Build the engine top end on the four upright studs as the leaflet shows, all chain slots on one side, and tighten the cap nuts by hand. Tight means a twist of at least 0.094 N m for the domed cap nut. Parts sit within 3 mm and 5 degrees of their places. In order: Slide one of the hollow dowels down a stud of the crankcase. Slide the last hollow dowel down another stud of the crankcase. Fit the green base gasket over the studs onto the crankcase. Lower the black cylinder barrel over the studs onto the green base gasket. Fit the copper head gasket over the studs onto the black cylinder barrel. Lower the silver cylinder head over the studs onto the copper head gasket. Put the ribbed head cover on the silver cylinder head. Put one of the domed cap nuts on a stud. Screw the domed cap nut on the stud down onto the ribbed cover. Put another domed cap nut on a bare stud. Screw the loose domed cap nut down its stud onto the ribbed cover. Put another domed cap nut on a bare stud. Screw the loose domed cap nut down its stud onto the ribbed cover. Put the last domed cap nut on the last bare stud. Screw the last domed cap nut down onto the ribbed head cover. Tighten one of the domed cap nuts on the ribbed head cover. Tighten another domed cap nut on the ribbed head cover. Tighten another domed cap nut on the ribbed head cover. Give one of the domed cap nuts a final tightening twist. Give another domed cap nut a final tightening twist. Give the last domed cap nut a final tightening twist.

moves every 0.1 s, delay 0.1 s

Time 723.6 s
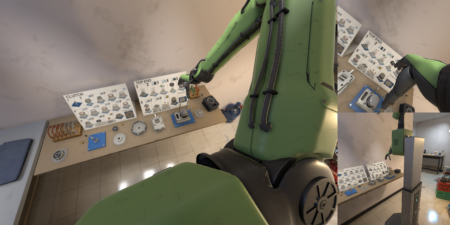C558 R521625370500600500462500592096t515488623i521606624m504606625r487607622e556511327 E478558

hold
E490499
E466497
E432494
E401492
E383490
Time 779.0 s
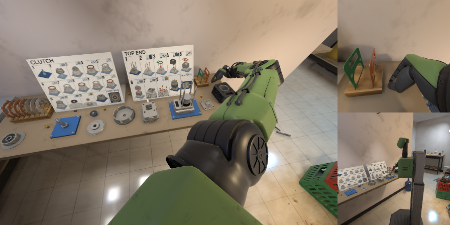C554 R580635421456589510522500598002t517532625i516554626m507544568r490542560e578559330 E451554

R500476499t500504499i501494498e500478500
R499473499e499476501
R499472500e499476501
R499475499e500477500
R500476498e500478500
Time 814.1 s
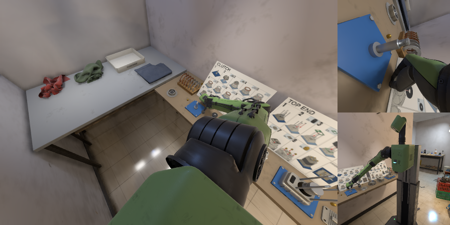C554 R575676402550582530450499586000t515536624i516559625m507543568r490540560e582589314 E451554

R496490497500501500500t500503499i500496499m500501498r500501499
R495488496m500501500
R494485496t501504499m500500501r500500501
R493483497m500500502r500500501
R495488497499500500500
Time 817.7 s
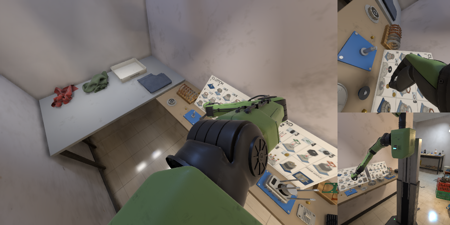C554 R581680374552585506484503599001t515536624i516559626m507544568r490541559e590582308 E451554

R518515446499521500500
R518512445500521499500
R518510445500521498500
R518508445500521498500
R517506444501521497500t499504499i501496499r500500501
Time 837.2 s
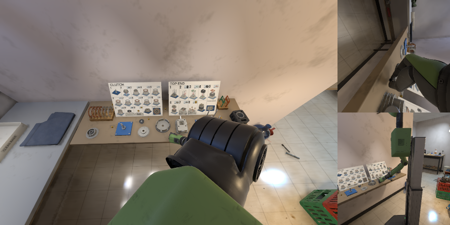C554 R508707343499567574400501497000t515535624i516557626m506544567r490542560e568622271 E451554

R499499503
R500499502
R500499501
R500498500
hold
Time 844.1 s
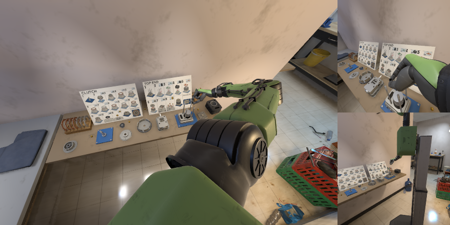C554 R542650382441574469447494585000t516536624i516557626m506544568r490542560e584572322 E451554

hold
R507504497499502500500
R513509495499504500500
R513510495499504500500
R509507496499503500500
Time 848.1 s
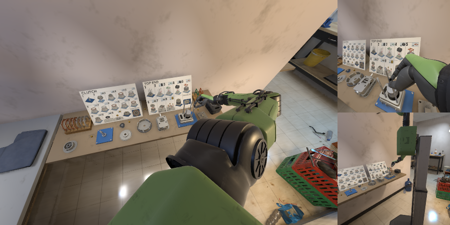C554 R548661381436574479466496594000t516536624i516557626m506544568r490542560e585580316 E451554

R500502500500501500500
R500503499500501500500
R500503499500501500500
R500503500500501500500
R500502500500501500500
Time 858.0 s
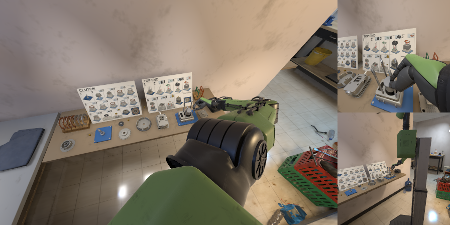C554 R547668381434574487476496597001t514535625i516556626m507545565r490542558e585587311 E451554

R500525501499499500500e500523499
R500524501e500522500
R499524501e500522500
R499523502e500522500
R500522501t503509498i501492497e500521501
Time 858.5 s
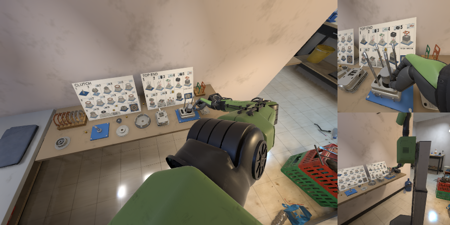C554 R547669381434574488477496597001t514535624i516556626m507545565r490542558e585587311 E451554

R500518501e500519502
R500512501e500513502
hold
hold
R499500499
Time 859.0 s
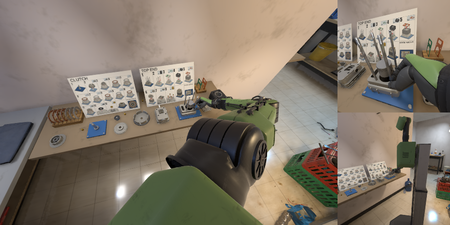C554 R547667381434574486476496597002t516534625i516555625m507545565r490542558e585585312 E451554

hold
hold
Rt501506499i501496499
Rt500501500i500499500
Rt500499500i500501500
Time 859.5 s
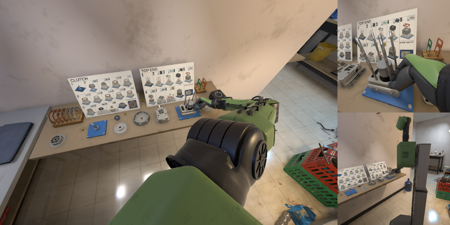C554 R547667381434574486476496597002t516534625i516556625m507545565r490542558e585585312 E451554

Rt500498500i499502500
Rt500497500i499504500
Rt500495500i499506500m500500501r500500501
Rt500493499i499509500m500501503r500499504
Rt500496499m500499506r500499505
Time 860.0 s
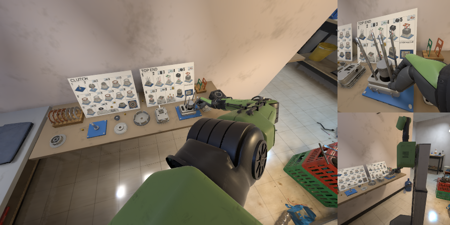C554 R547667381434574486476496597010t515529625i515561626m507545565r490542558e585585312 E451554

Rm500499504r500499505
Rr500499504
R501499500m500500502r500499503
R504496501500499500500
R506493502499499501500m499500502r500500501
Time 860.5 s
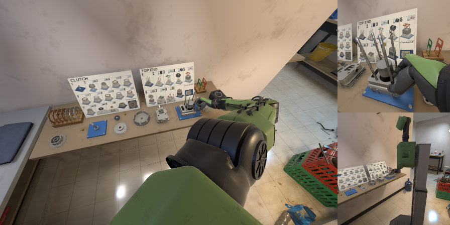C554 R547667381434574486475496597015t515526624i515567626m507544571r490540565e585585313 E451554

R508490502499498501500m499500502
R511488503499498501500
R513486503498497501500m500500502
R513485502498497501500
R510488502499498501500
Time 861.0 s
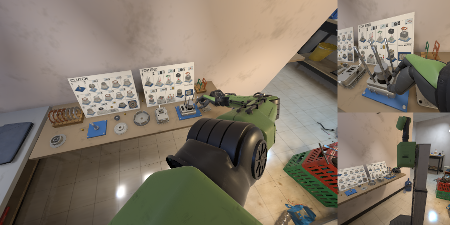C554 R553661382433572481472499596015t515526624i515567626m506544573r490540566e585581315 E451554

R505493501m500500501
R502497500
R501498500500500500500
hold
hold
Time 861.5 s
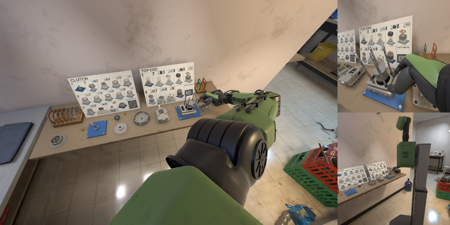C554 R555658383433572480470499595015t515526624i515567626m506544574r490540566e585580316 E451554

hold
Rt500498501i500503501m500500502
Rt499489502i500514502m499501515
Rt499475501i503525501m498516536
Rt500468498i506530498m498547546
Rt501473497i505523497m499558533
Ri506514497m502541513
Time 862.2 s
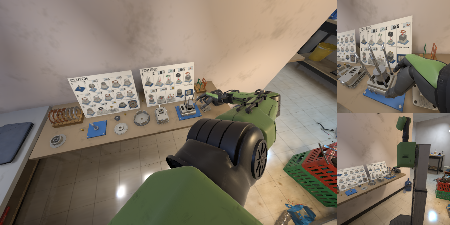C554 R555658383433572480470499595072t515498625i519597626m504572620r490540566e585580316 E451554

Rm502522501
hold
hold
hold
hold
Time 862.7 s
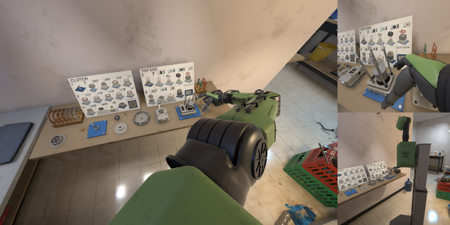C554 R555658383433572480470499595096t515488623i524605625m506606625r490540566e585580316 E451554

hold
R499499501502499499500t500502501i500499501m500499500
R498492510511493496500t500514502i500490501m500491500
R497485520521487492500t500516501i500488501m500488500
R497481525526484489500t500512501i500488500m501488500
R498480525527483489500t500506500i500490500m501488500
R500479524528484489500i500490500m500488500
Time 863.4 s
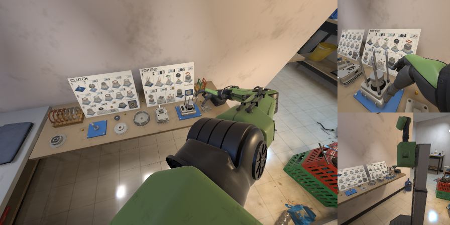C554 R555652392446583492451476584073t515504627i523590626m506593625r490540566e583578320 E451554

R501480522527484489500t500501498i500490500m500488500
R502479520527484488500t500507499i500490500m500488500
R503479518527483488500t500510500i500489500m500488500
R505479516527483488500t500511500i500488500m500488500
R505479513526483489500t500511500i500488500m500488500
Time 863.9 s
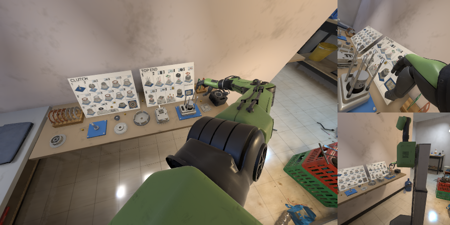C554 R557642404462590522423456546047t515512625i523574626m506574625r490540566e580574325 E451554

R506479511526483489500t500510500i500493500m500494500
R506478509526482489500t500511500i500496500m500496500
R506478506526482489500t500501499i500498499
R507479504525482490500t500504499i500496499m500496499r500500499
R507478502525481490500t500503500i500500499m500499500r500500501
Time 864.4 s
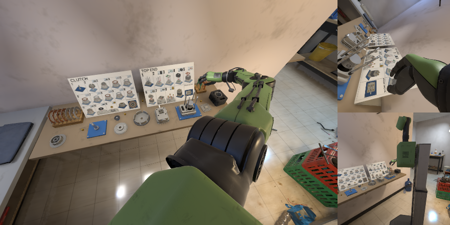C554 R560630410467578553407463498025t515524624i523564625m506564626r490540566e579570327 E451554

R506478500526481490500i500501500
R506478498526481491500t499504500r500500501
R506479496524482493500t500503499i500499500m500499499r500500499
R503486497515488495500t500506498i500496499m500497498r500500497
Rt500501500i500500501m500501500r500500499
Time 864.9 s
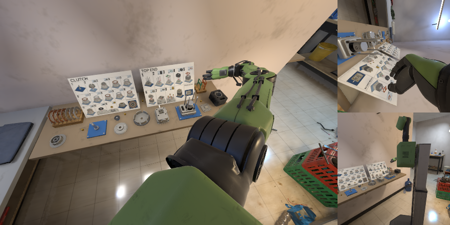C554 R563618411456556571412488455019t515530624i523563625m506562625r490540566e578567329 E451554

R500499500i500502501r500500501
R500500500
B500500499
B500500492
B500500478
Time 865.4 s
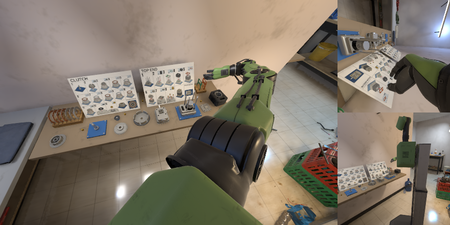C554 R563617410456555571412490453019t515530624i523564626m506564625r490540566e578567329 E451554

R501500499 B500500462
R503500499 B500500448
B500500438
R502500499 B500500431
B500500427
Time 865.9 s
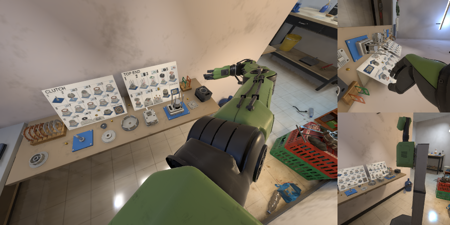C554 R564617410456555571412490454019t515530624i523564626m506564625r490540566e578567329 E451554

R500499499 B500500427
B500500431
B500500439
B500500450
R498500500 B500500464
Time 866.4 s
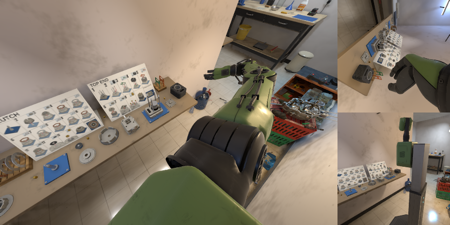C554 R564617410456555571412489454019t515530624i523564626m506564625r490540566e577567329 E451554

R497500501 B499500479
B502500493
R498500501 B513500500
R498500501500500500500 B529500501
B543500501
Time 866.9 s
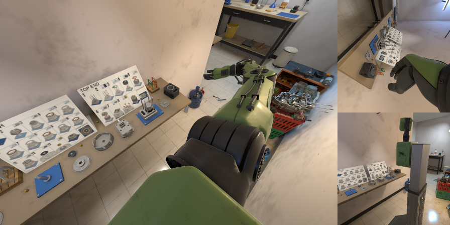C554 R563617411456555571412489453019t515530624i523564626m506564625r490540566e576567331 E451554

B551500502
B552500502
B546500501
B534500500
B517500500
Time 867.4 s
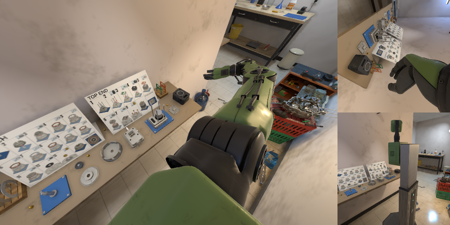C554 R564617410456555571412490454019t515530624i523564626m506564625r490540566e579567328 E451554

B504500506
B499500518
R501499498 B499500535
R496500501 B500500550
B500500562
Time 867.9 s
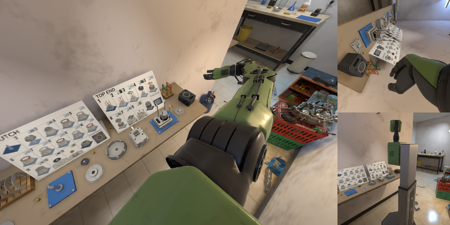C554 R563617411456555571412489453019t515530624i523564626m506564625r490540566e577567330 E451554

R497500501 B500500568
R499499499 B500500568
B500500563
B500500554
B500500541
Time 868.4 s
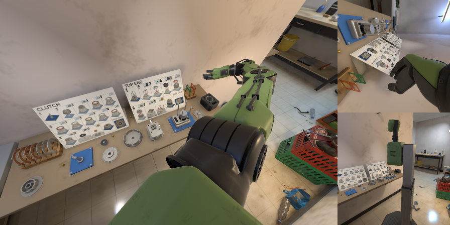C554 R563617411456555571412489453019t515530624i523564626m506564625r490540566e578567329 E451554

R501500500 B500500524
R502499499
R504499498
hold
hold
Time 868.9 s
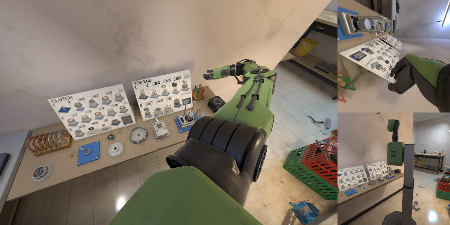C554 R563617411456555571412489454019t515530624i523564626m506564625r490540566e578567329 E451554

hold
hold
R500502499
R500508499e500508500
R500515500e500516500
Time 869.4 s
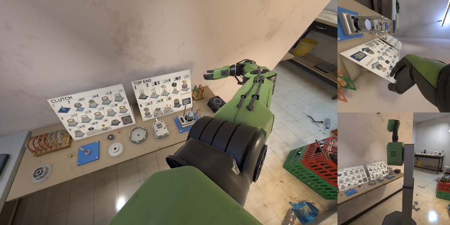C554 R563617410456555571412489454019t515530624i523564626m506564625r490540566e578567329 E451554

R500521501e500521500
R500524501e500523500
R500527500e501525499
R500527500e501524499
R500525500e500523499
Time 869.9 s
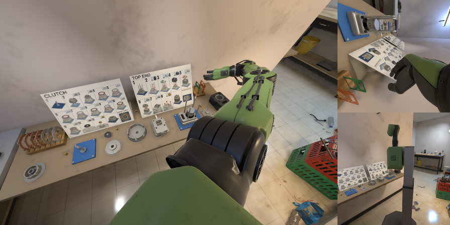C554 R563618410456555571412490454019t515530624i523564626m506564625r490540566e578567329 E451554

R500523501e500522500
R500523501e500522500
R500523500e500523500
R500522500e500522500
R501523500e500522500
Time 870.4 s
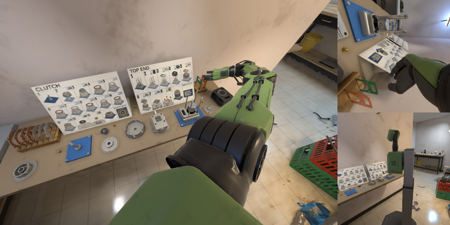C554 R563619410456555571412490454019t515530624i523564626m506564625r490540566e578567329 E451554

R500523501e500522500
R500522501e500522500
R500518501e499521501
R500512500e499515501
R500505500
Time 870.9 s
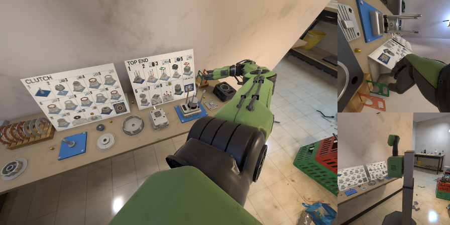C554 R563617410456555571412489454019t515530624i523564626m506564625r490540566e578567329 E451554

hold
hold
hold
hold
R496508507501504499500
R492514513502507498500
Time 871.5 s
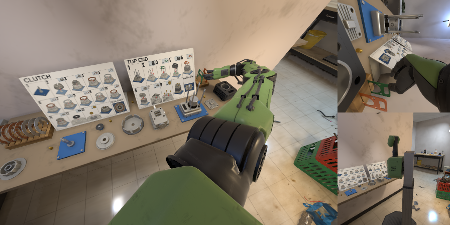C554 R563617411457555571412490454019t515530624i523564626m506564625r490540566e578567329 E451554

R491514513503507498500
R494510510502505498500
R495506508502504499500
R496504506501503499500
R497503504
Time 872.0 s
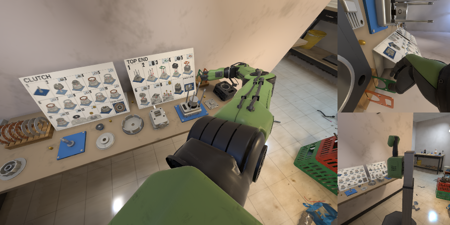C554 R560623417466553577407494463019t515530624i523564626m506564625r490540566e578569328 E451554

R498502502500501499500
hold
hold
R500499499501500500500
R500500499
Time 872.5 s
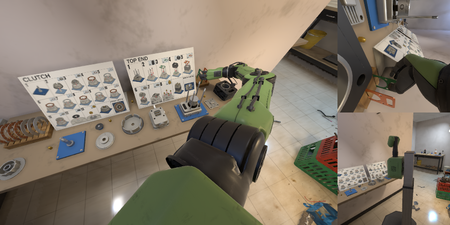C554 R559623418467553578407495464019t515530624i523564626m506564625r490540566e578568329 E451554

hold
hold
Rt500503500i500495499m500496500
Rt500504500i500494499m500495500
Ri500494500m500495500
Rt500503500i500496500m500495500
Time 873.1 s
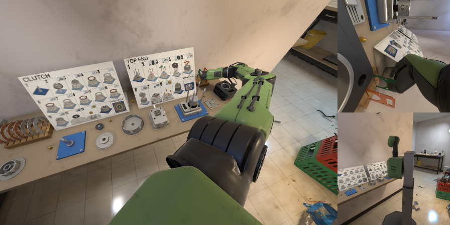C554 R559623418467553578407495464012t515533624i524559625m506560625r490540566e578569329 E451554

Rt500503500i500496500m500495500
Rt500503500i500495500m500495500
Rt500504500i500496500m500495500
Rt500504500i500495500m500496500
Rm500499500
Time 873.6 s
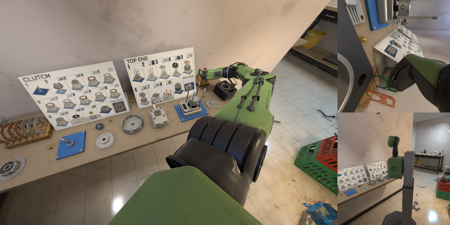C554 R559623418467553578407495464001t515537624i524553626m507553626r490540566e578569329 E451554

Rt500504500i500499499
Rt500508497i499495498m499494497r500500499
Rt502518493i497491496m499489495r500500497
Rt503525488i496486494m499486492
Rt503524489r500496499
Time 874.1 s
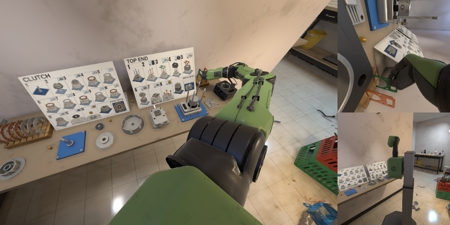C554 R559623418467553578407495464000t515540624i523552625m506551625r490540564e578569329 E451554

Rr500496499
Rr500497500
Rm503487493r500497501
Rr500498502
Rr500498502
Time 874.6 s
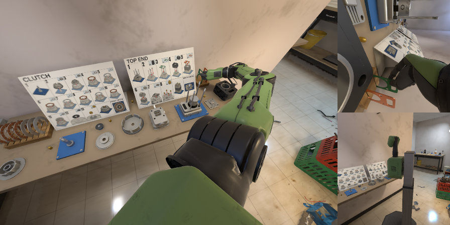C554 R559623418467553578407495464000t515540624i523551625m506551625r490535564e578568329 E451554

hold
hold
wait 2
R500498500e500496499
R500491500e500489499
R500482499e500482500
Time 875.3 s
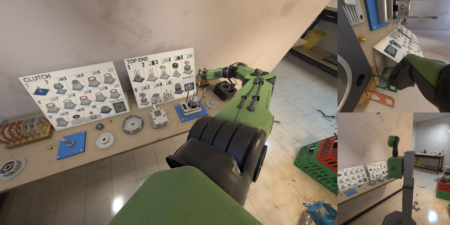C554 R559623418467553578407495464000t516540624i523551625m509551625r490534566e578569328 E451554

R500476499e500477500
R499475499e500476500
R499480500e500479500
R500487500e500486500
hold
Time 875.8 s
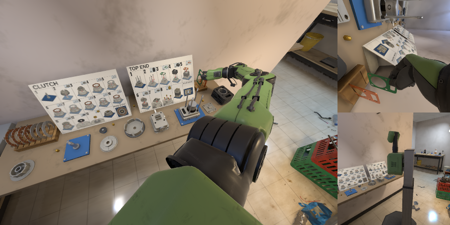C554 R559623418467553578407495464000t516540624i523551625m509550625r490534566e578569329 E451554

hold
hold
hold
hold
R500495500e500495500
R500488500e500488500
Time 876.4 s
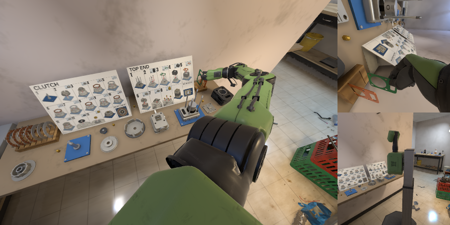C554 R560623418467553578407495464000t516540624i523551625m509550625r490534566e578568329 E451554

R499480499e500481500
R499477499e500477500
R499478499e500477500
R500485499e500483499
R500493499
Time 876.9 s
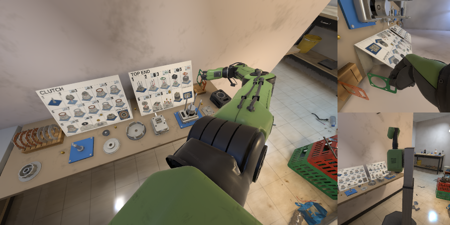C554 R559623418467553578407495464000t516540624i523551625m508550625r490534566e578568329 E451554

hold
hold
hold
hold
R497480502500498503500
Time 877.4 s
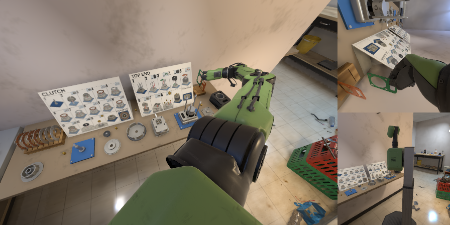C554 R559623418467553578407495464000t516540624i523551625m508550625r490534566e578569328 E451554

R494462504500495506500
R493454503500493506500
R494457500500493506500
R496472499
hold
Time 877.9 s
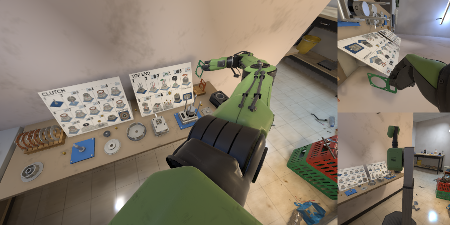C554 R556604419455550574412486455000t516540624i523551625m508550625r490534566e576562332 E451554

hold
R500500500501500500500
hold
hold
hold
B500500495
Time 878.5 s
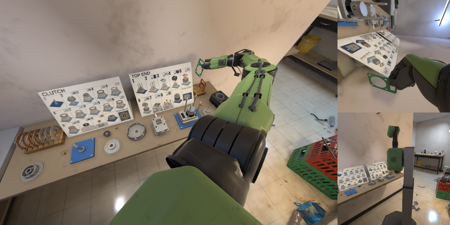C554 R556604419454549574412486455000t516540624i523551625m508550625r490534566e576562332 E451554

B500500486
R500500499 B500500474
R501500498 B500500464
R502500498 B500500455
B500500447
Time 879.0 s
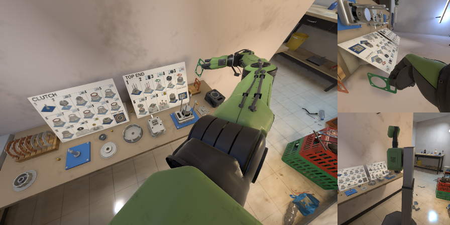C554 R556604418454549574412486455000t516540624i523551625m508550625r490534566e578562331 E451554

B500500439
R501499499 B500500432
B500500427
B500500423
B500500420
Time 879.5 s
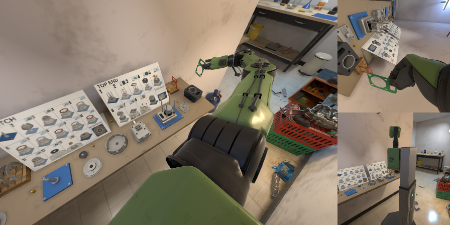C554 R557604418454549574412486455000t516540624i523551625m508550625r490534566e579562330 E451554

B500500418
B500500418
B500500419
B500500422
B500500426
